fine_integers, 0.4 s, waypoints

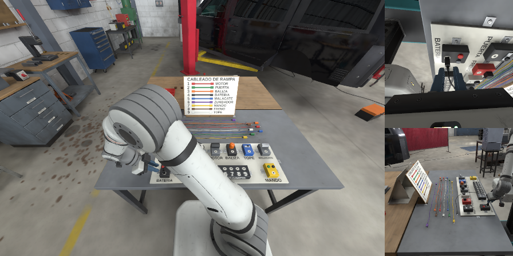R 314 336 950, 10 -54 -84, 98 18 0, 18. Base. Head 0 46. Camera 4 151 1561, 70 0 -72, 0 -100 0
31445,33574,94959,16932,20358,-5067,1777,0,0,0,-14,8008

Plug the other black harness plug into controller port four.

36340,33428,103412,18409,21506,-3518,2377,3,2,-3,-12,8000
